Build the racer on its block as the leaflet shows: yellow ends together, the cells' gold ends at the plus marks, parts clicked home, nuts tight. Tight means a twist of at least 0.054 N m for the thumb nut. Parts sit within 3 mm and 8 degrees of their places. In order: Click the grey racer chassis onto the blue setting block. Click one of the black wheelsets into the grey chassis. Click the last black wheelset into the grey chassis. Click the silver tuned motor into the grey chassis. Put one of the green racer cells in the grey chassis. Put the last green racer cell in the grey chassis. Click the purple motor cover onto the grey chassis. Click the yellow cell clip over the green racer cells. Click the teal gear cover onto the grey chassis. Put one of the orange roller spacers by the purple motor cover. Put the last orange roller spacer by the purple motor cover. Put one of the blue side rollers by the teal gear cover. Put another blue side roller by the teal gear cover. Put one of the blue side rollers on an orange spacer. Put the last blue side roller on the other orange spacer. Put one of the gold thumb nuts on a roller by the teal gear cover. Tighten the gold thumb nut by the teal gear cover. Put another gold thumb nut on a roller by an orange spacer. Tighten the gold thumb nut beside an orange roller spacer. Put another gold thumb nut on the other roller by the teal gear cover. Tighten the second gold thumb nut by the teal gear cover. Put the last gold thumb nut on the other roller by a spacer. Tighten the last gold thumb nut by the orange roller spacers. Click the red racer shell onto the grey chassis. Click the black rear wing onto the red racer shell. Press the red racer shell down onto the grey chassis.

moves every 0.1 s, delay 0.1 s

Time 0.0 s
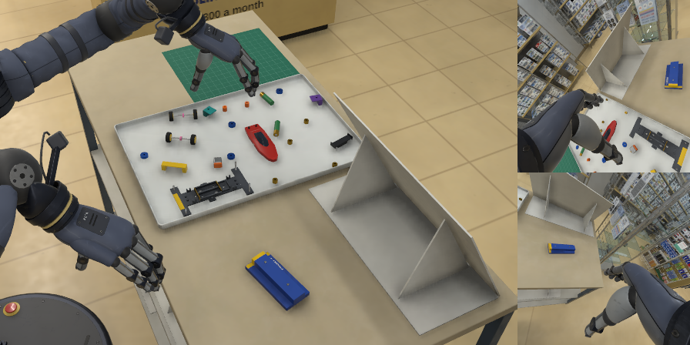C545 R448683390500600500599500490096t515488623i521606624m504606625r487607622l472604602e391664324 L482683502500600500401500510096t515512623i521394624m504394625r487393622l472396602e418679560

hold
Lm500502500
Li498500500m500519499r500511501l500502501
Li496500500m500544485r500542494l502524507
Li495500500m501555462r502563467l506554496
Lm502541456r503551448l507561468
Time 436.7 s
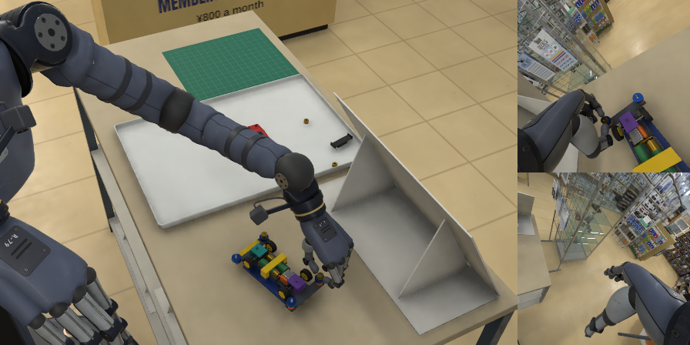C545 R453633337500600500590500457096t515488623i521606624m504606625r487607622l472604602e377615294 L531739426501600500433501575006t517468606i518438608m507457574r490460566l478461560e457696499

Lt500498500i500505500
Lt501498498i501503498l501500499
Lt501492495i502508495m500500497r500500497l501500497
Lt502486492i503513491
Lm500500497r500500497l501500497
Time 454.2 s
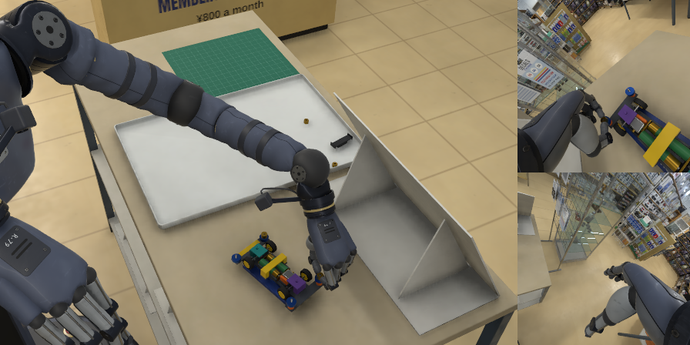C545 R453633337500600500590500457096t515488623i521606624m504606625r487607622l472604602e377615294 L531739426500600500460500591001t518464605i519441608m506455569r490459563l478460556e463690499

Lt498493497
hold
Lt497492497i502508496
Lt497492497
Lt497491497i503508496
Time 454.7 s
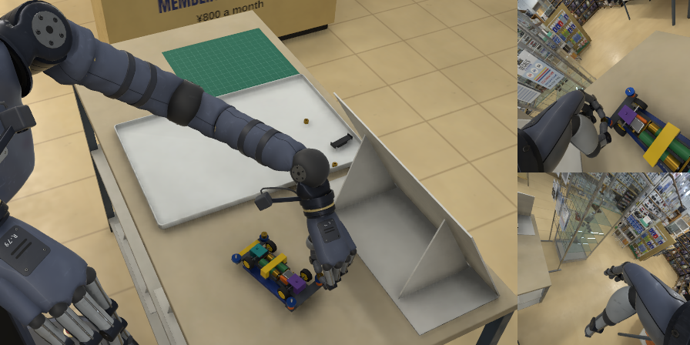C545 R453633337500600500590500457096t515488623i521606624m504606625r487607622l472604602e377615294 L531739426500600500460500591000t516464605i520441609m506455569r490459563l478460556e463690499

Lt498491497i502509496
Lt498491497
Li499509496
Lt495500500i503501500
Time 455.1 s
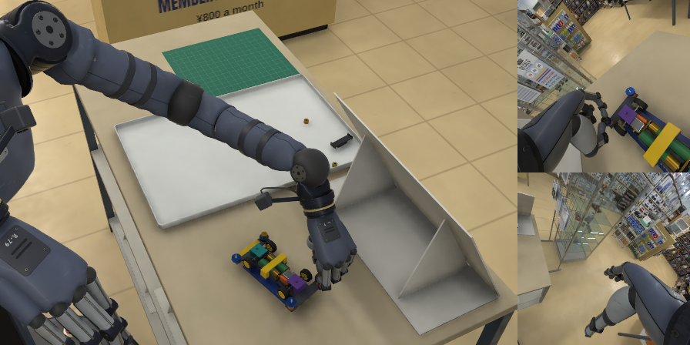C545 R453633337500600500590500457096t515488623i521606624m504606625r487607622l472604602e377615294 L531739426500600500459500591000t512462606i525443609m506455569r490459563l478460556e463690499

Lt494502500i504498500
Lt495503500
Lt501504500i499495500
Lt507504499i494494500
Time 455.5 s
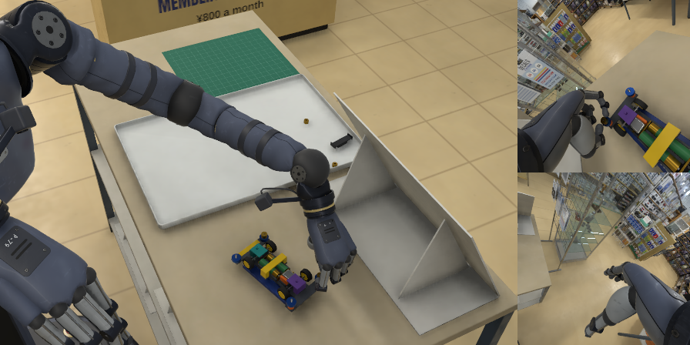C545 R453633337500600500590500457096t515488623i521606624m504606625r487607622l472604602e377615294 L531739426500600500460500591000t506464606i528442608m506455569r490459563l478460556e463690499

Lt511504499i490495500
Lt510502500i491498500
Lt506499499i495502499
Lt503494499i500507498
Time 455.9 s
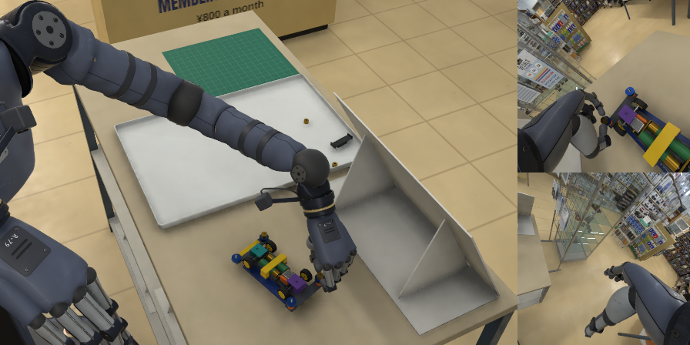C545 R453633337500600500590500457096t515488623i521606624m504606625r487607622l472604602e377615294 L531739426500600500460500591007t517467605i518436608m506455569r490459563l478460556e463690499

Lt501491497i502510497
Lt499492498i502509497
hold
Lt498493497
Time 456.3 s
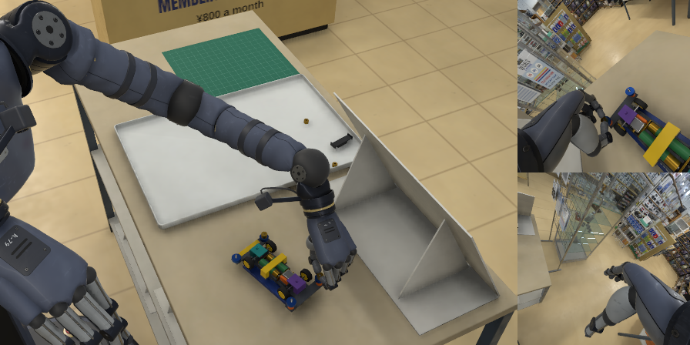C545 R453633337500600500590500457096t515488623i521606624m504606625r487607622l472604602e377614294 L531739426500600500460500591001t518464605i519441608m506455569r490459563l478460556e463690499

Lt498493497i502508497
Lt497493497
Lt497492497
Li501508496
Lt498491496i501509496
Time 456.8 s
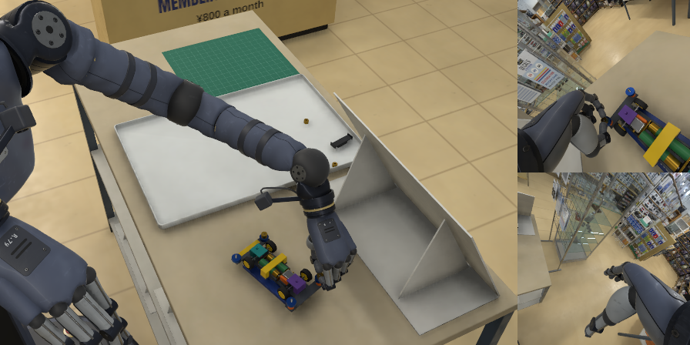C545 R453633337500600500590500457096t515488623i521606624m504606625r487607622l472604602e377615294 L531739426500600500460500591000t515463606i521441609m506455569r490459563l478460556e463690499

Li501509496
Lt496500500i503501500
Lt495502500i504498500
Lt495503500i503496500
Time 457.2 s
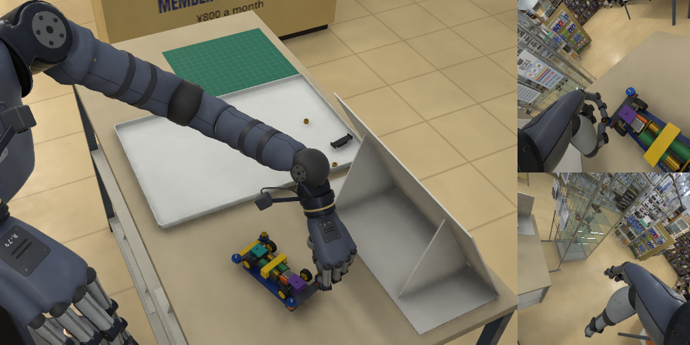C545 R453633337500600500590500457096t515488623i521606624m504606625r487607622l472604602e377615294 L531739426500600500459500591000t511463605i525442609m506455569r490459563l478460556e463690499

Lt499503500i501496500
Lt504503500i496496500
Lt509503500i492496500
Lt510502500i492498500
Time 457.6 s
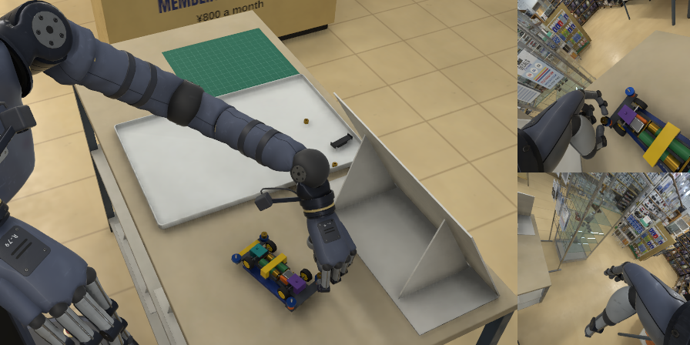C545 R453633337500600500590500457096t515488623i521606624m504606625r487607622l472604602e377615294 L531739426500600500460500591005t511466605i524437609m506455569r490459563l478460556e463690499

Lt507500499i495501499
Lt503496499i499506499
Lt501492498i501510498
Lt500491497i501510497
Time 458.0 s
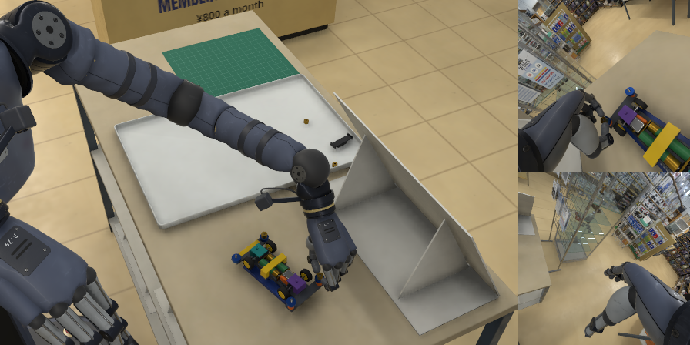C545 R453633337500600500590500457096t515488623i521606624m504606625r487607622l472604602e377615294 L531739426500600500460500591003t519466605i518439608m506455569r490459563l478460556e463690499

Lt498493498
hold
hold
Lt499493497i502507497
hold
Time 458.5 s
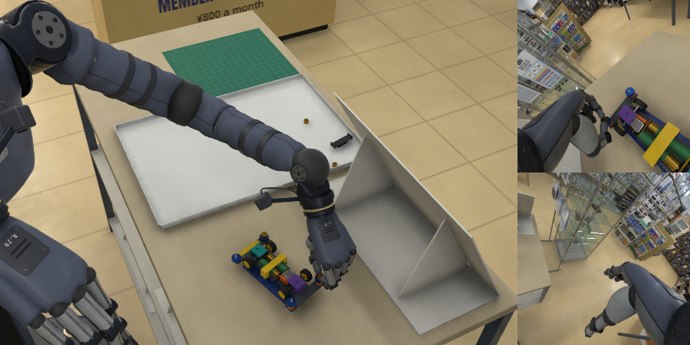C545 R453633337500600500590500457096t515488623i521606624m504606625r487607622l472604602e377615294 L531739426500600500460500591001t517464606i518441608m506455569r490459563l478460556e463690499

Lt498493496i502508496
Li502508496
hold
Lt499493497
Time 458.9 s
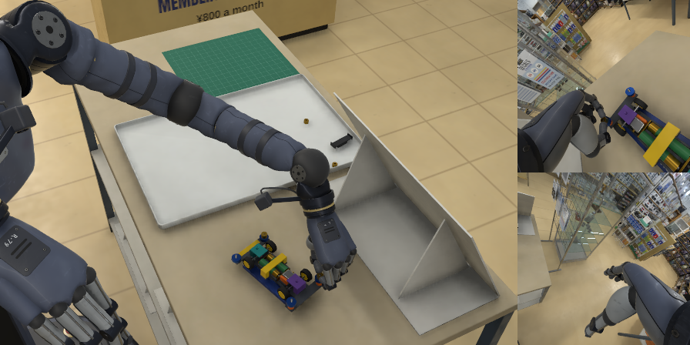C545 R453633337500600500590500457096t515488623i521606624m504606625r487607622l472604602e377615294 L531739426500600500460500591000t516463605i521441609m506455569r490459563l478460556e463690499

Lt498502500i501498500
Lt498503500i502495500
Lt499504500i501495500
Lt501503500i499496500
Lt503502500i496498500
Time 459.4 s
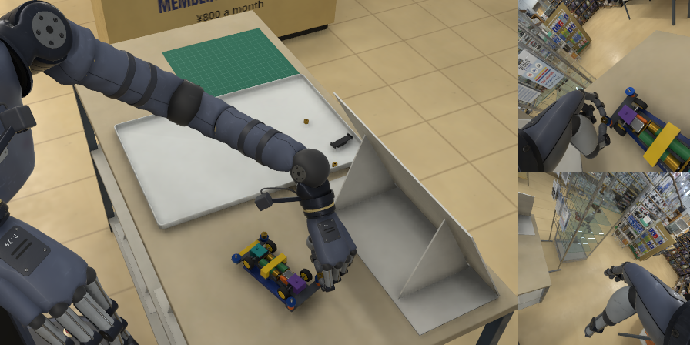C545 R453633337500600500590500457096t515488623i521606624m504606625r487607622l472604602e377615294 L531739426500600500460500591005t514467605i522437609m506455569r490459563l478460556e463690499

Lt504501500i495499500
Lt504500500i497501500
Lt502497499i499504499
Lt501493498i501509498
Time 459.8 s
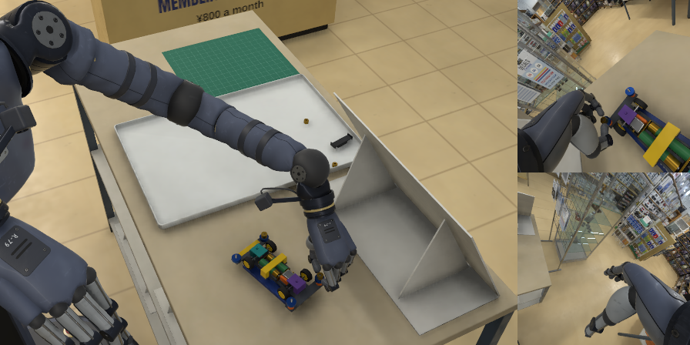C545 R453633337500600500590500457096t515488623i521606624m504606625r487607622l472604602e377615294 L531739426500600500460500591007t519468605i518436609m506455569r490459563l478460556e463690499

Lt500491498i502511497
Lt499492498
hold
Lt499493497
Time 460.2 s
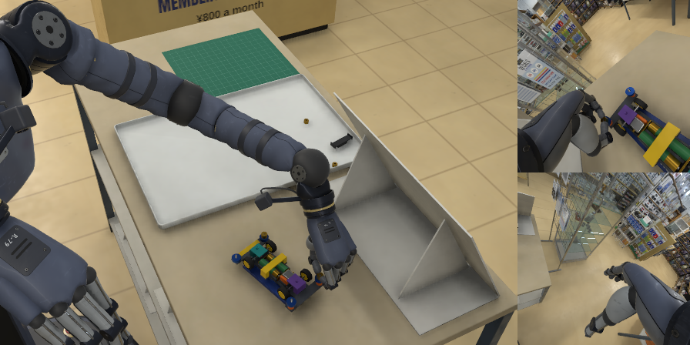C545 R453633337500600500590500457096t515488623i521606624m504606625r487607622l472604602e377614294 L531739426500600500460500591001t518464606i518441609m506455569r490459563l478460556e463690499

Lt499494497i501507496
hold
Lt499494497
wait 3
Lt500502500i501499500
Lt500503500i501495500
Lt500504500
hold
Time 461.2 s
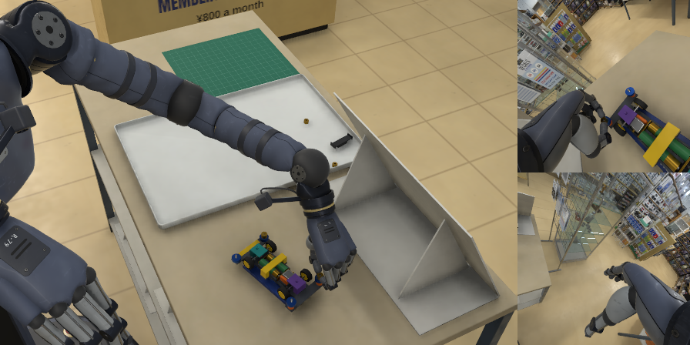C545 R453633337500600500590500457096t515488623i521606624m504606625r487607622l472604602e377615294 L531739426500600500460500591004t517466605i519438608m506455569r490459563l478460556e463690499

Lt501502500i499498500
Lt502501500i498499500
Lt502500500
Lt501498500i500503500
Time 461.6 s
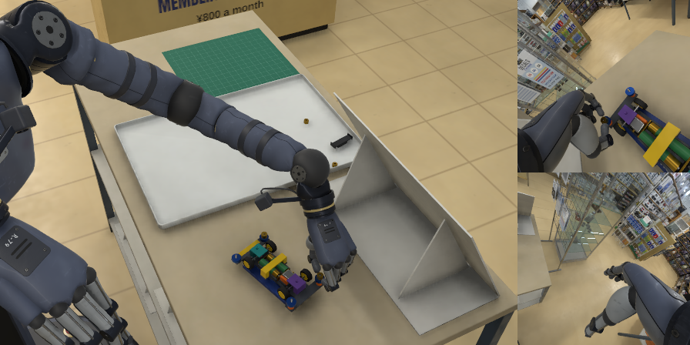C545 R453633337500600500590500457096t515488623i521606624m504606625r487607622l472604602e377615294 L531739426500600500460500591008t519468605i517435608m506455569r490459563l478460556e463690499

Lt500495499i501507499
Lt500491497i502511497
Lt498492498i501510497
Li501507497
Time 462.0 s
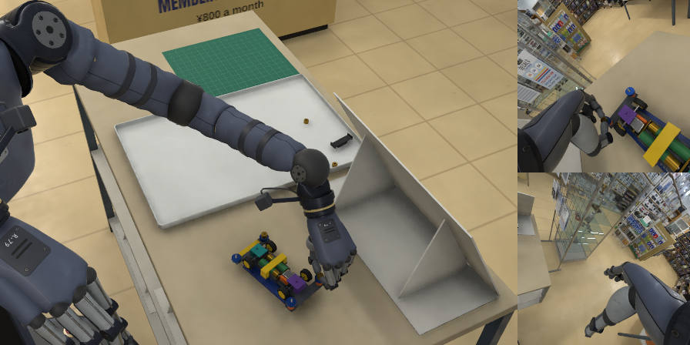C545 R453633337500600500590500457096t515488623i521606624m504606625r487607622l472604602e377615294 L531739426500600500460500591001t517464606i518441608m506455569r490459563l478460556e463690499

hold
hold
Lt500494497
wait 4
Lt501494497
Lt501498498i501503498
Lt501502499i500497499
Lt501504500i500494500
hold
hold
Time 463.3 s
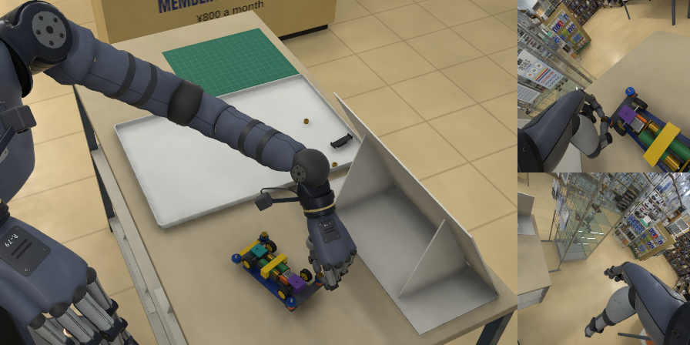C545 R453633337500600500590500457096t515488623i521606624m504606625r487607622l472604602e377615294 L531739426500600500460500591005t518467605i518437608m506455569r490459563l478460556e463690499

hold
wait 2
Lt499502501m500501504r500500502l500500501
Lt499503501i499501499m500501505l500500502
Lt499501501r500500502
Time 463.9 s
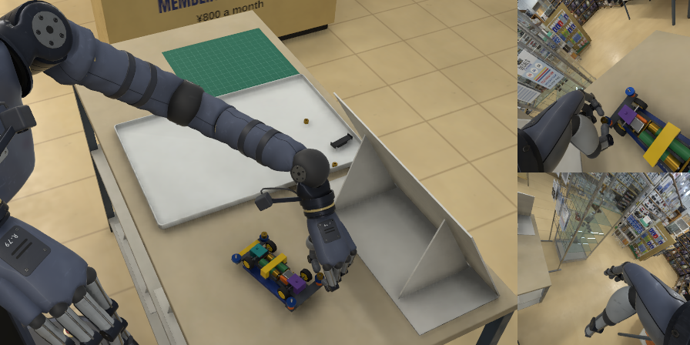C545 R453633337500600500590500457096t515488623i521606624m504606625r487607622l472604602e377615294 L531739426500600500460500591008t518469606i518435608m506456571r490459564l478460557e463690499

Lr500500502
Lt500499500i500502500l501501502
L499499499t500495500i501505500
hold
L500500500i501505500
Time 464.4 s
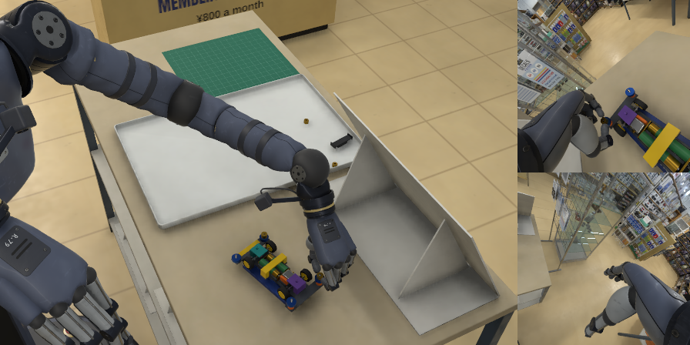C545 R453633337500600500590500457096t515488623i521606624m504606625r487607622l472604602e377615294 L531739425500600500460500591003t517466606i518440608m506456574r490459566l479461560e463690499

Lt500503500i500505500
Lt500502499i500501499
Lt501496497i501505497m500500499r500500498l500500498
Lt501489494i502510493m500500497r500500497
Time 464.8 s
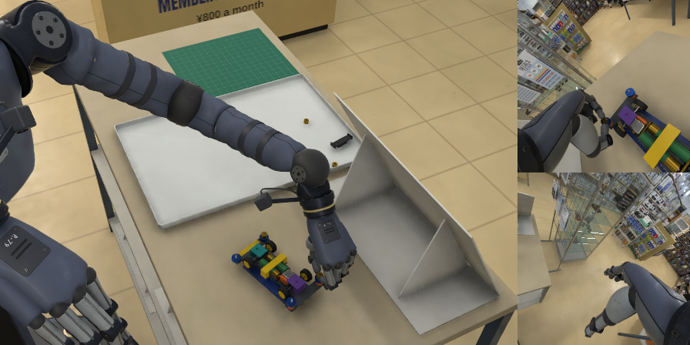C545 R453633336500600500590500457096t515488623i521606624m504606625r487607622l472604602e377615294 L531739425500600500460500591003t517467606i519442607m506456574r490459566l479461559e463690499

Lt501491496i501509495l501500497
Lt501491496i502510495m500500497r500500497
Lm500500497r500500497l501500498
L500500500500503500500t501495498i501507497m500500497l500500498
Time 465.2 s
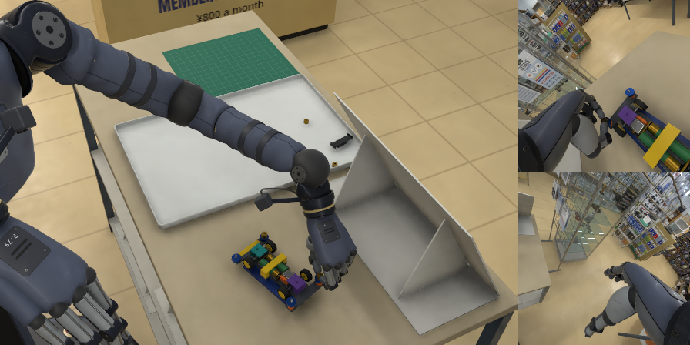C545 R453633337500600500590500457096t515488623i521606624m504606625r487607622l472604602e377615294 L531739425500600500460500592001t518465605i519442608m506456570r490459562l479461556e463690499

L500500500500508500500m500500497r500500497l500500498
L500500500500514500500m500500497l500500498
L500500500500519500500m500500497r500500497l500499498
L499500500500519500500t500494498i501508496m500500497l500499498
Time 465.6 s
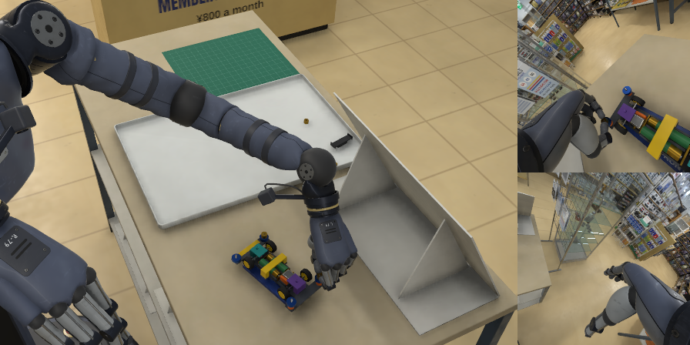C545 R453633337500600500590500457096t515488623i521606624m504606625r487607622l472604602e377615294 L531739425500600500478500598001t518465605i518442608m506456566r491460559l479460553e465689496

L499501500500515500500t500493497i502509495m500500497r499499498l500499498
L499500500500509500500i502510494m500499498
L499500500500504500500t500492496i502511494l500499499
Lt500490495i503512493r500499499
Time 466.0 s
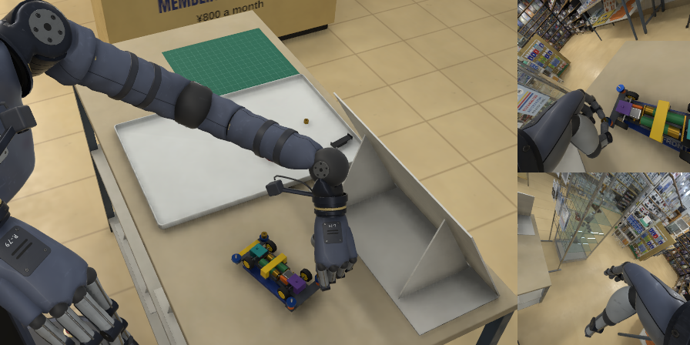C545 R453633337500600500590500457096t515488623i521606624m504606625r487607622l472604602e377615294 L531739425500600500493500600001t519465606i518442608m506456563r490459557l479459552e467687494

Lt500488494i503513492l500499499
hold
Lt500495497i496506496
Lt502500500i501500500r500501501l500501501
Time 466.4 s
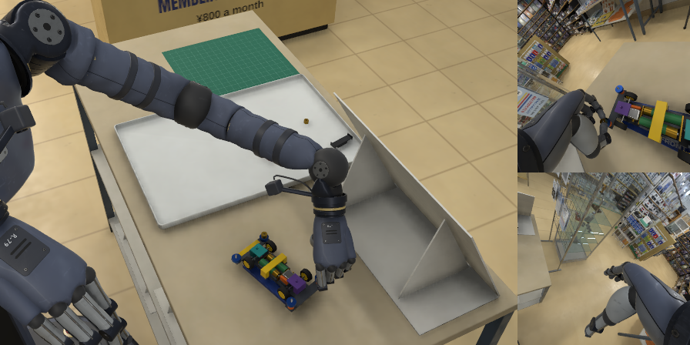C545 R453633337500600500590500457096t515488623i521606624m504606625r487607622l472604602e377615294 L530739425500600500493500600001t516465606i518442608m506455563r490458556l478458551e467688494

Lt503502500i501498500
Lt502504501i501496500
Li500497500
L500500500t500501500
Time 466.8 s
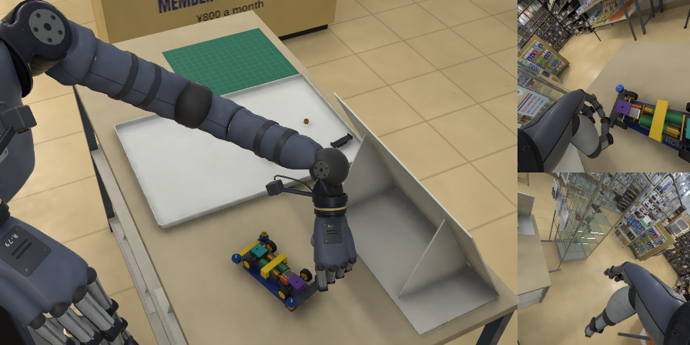C545 R453633337500600500590500457096t515488623i521606624m504606625r487607622l472604602e377615294 L531739425500600500493500600006t519469606i520439608m506455563r490459557l478459552e467687494

Li499498500m500501504r500500502l501500502
Lt499500500m500500506r500500504l500500503
Li499499500m500500506l500501503
Li499500500m500500506r500501506
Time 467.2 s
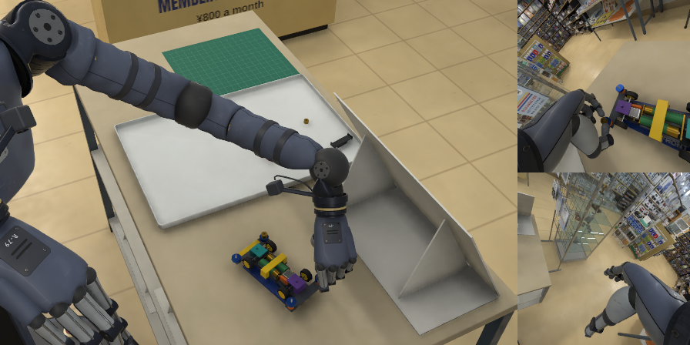C545 R453633337500600500590500457096t515488623i521606624m504606625r487607622l472604602e377615294 L531739425500600500493500600007t518469606i519437608m506456568r490459561l478459555e467687494

Lt499500500m500501505l501502503
Lm500501504r500500504l501501504
Lm500500502
L500500500500496500500
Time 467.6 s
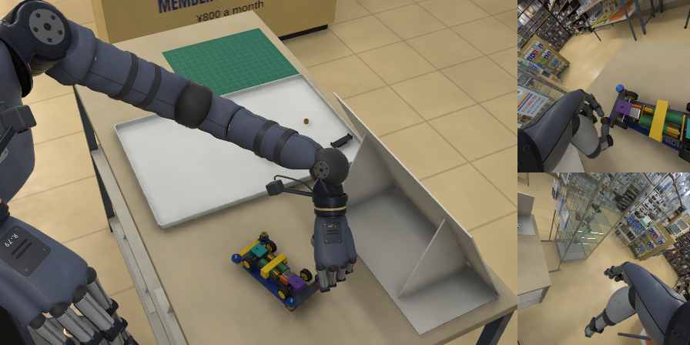C545 R453633337500600500590500457096t515488623i521606624m504606625r487607622l472604602e377615294 L531739425500600500493500600007t517469606i518437608m506457574r490460566l479461559e467687494

L500500500500491500500l500500501
L500500501500486500500
L500500501500481500500
L500500501500481500500
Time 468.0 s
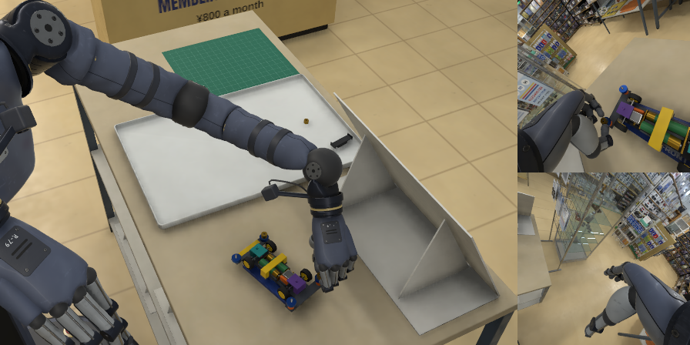C545 R453633337500600500590500457096t515488623i521606624m504606625r487607622l472604602e377615294 L531739425500600500477500597007t517469606i518437608m507456574r490460566l478461559e466689496

L499500500500485500500
L500500500500491499500
hold
hold
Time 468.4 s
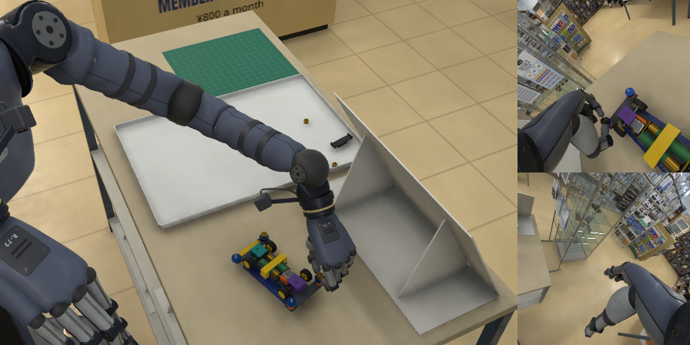C545 R453633337500600500590500457096t515488623i521606624m504606625r487607622l472604602e377615294 L531739425501600500459501591007t517469606i518437608m507456574r490460566l478461559e462690499

Lt500498500i500502500
Lt500495500i501505500
Li501505500
Lt500498500i501505500
Lt500502499i500501499
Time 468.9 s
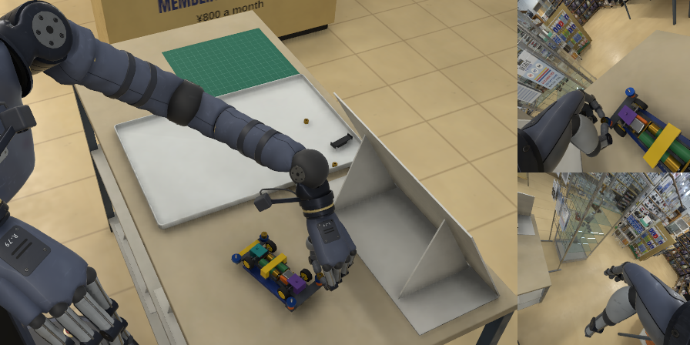C545 R453633337500600500590500457096t515488623i521606624m504606625r487607622l472604602e377615294 L531739425501600500459501591002t517466607i519441608m507456574r490460566l478461559e463690499

Lt500499498i500503498m500500499r500500499l501500499
Lt501496497i501505497m500500497r500500497l501500497
Lt501494497i501505497
Lt501494498i501506497m500500497r500500497l501500497
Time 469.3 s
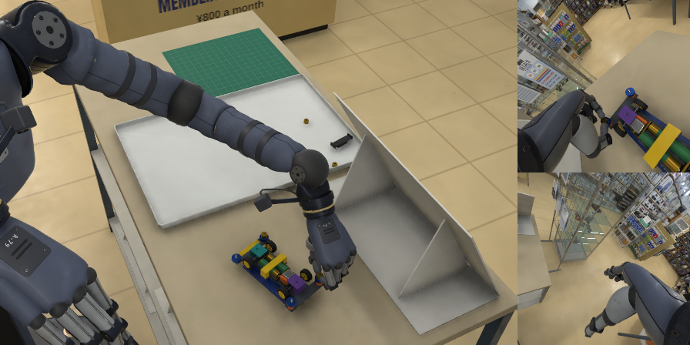C545 R453633337500600500590500457096t515488623i521606624m504606625r487607622l472604602e377615294 L531739425501600500459501591001t517466605i519442608m507456572r490460564l479461558e463690499

Lm500500497r500500497l501500498
Lm500500497l500500498
Lm500500497r500500497l500500498
Lm500500497l500500498
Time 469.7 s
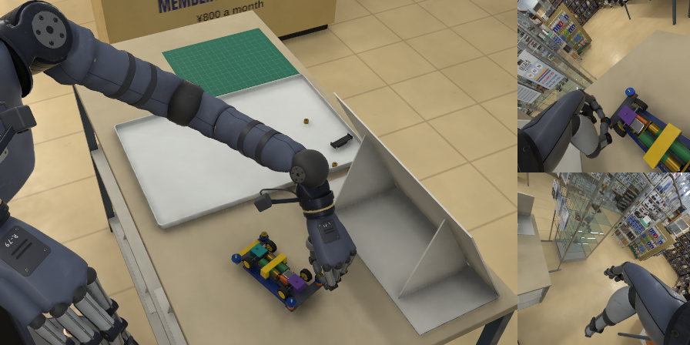C545 R453633337500600500590500457096t515488623i521606624m504606625r487607622l472604602e377615294 L531739425501600500460501591001t517465606i519442608m507456568r490460561l479461555e463690499

Lm500500497r500499497l500499498
hold
Lm500500497r500499498l500499499
hold
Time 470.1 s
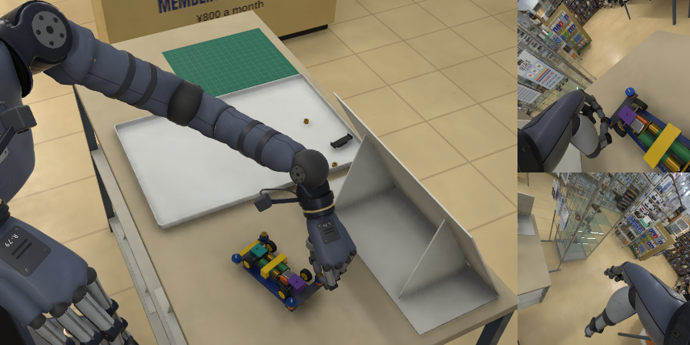C545 R453633337500600500590500457096t515488623i521606624m504606625r487607622l472604602e377615294 L531739425501600500460501591001t517465606i518442608m507456565r490459558l479460552e463690499

hold
Lm500499499r499499499l500499499
hold
hold
Lr500499499l500499499
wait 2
Li501505498m500500501r500500501l500500501
Lt500501499i500497499m500500502r500501502l500501502
Lt500502500i500495500m500500503r500501503
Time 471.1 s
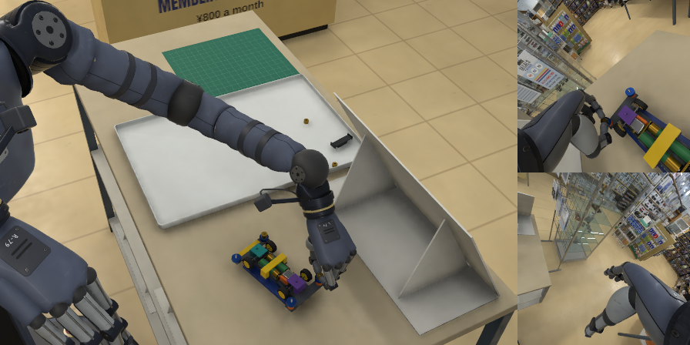C545 R453633337500600500590500457096t515488623i521606624m504606625r487607622l472604602e377615294 L531739425501600500460501591002t517465606i519442608m507455563r490458557l478458552e463690499

Ll501501502
Lt501501500m500500502r500500502
Li499499500m500501502r500500502l501500502
hold
Lt501498500i500503500m500500502
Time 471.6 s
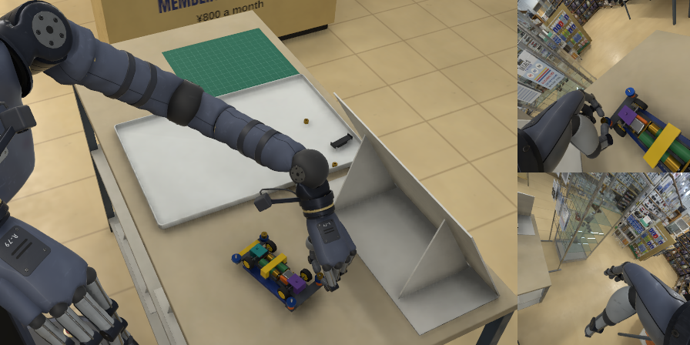C545 R453633337500600500590500457096t515488623i521606624m504606625r487607622l472604602e377615294 L531739425501600500459501591006t518467605i518437608m507456567r490458560l479459554e463690499

Lt500495499i501508499r500500501
Lt501491497i502511497l500500501
Lt499492497i502509496
hold
Lt498492497i501508496m500500501r500501501
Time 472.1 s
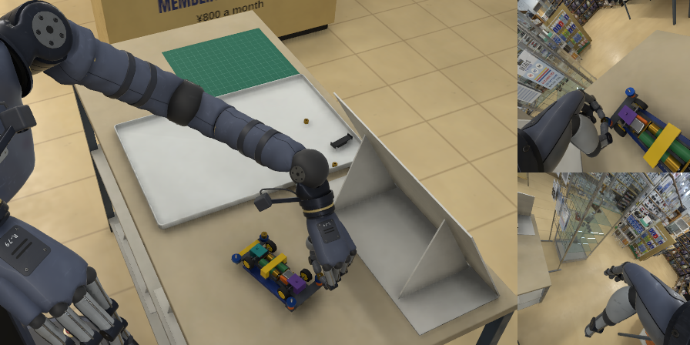C545 R453633337500600500590500457096t515488623i521606624m504606625r487607622l472604602e377615294 L531739425501600500459501591001t518465606i519442608m507456568r490458561l478459555e463690499

Li502508496
Lt498492497i502509496
Lt498491496i503509496
hold
Lt498490497i501509496
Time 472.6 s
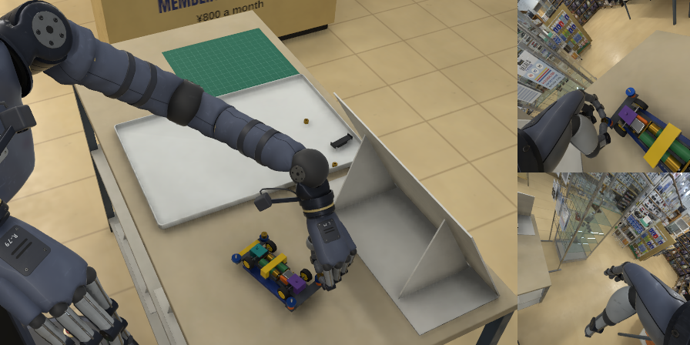C545 R453633337500600500590500457096t515488623i521606624m504606625r487607622l472604602e377615294 L531739425501600500459501591000t515464606i522442608m507456569r490459562l478459556e463690499

Li499509496
Lt495498499i502502499
Lt494501499i503500499
Li504498499
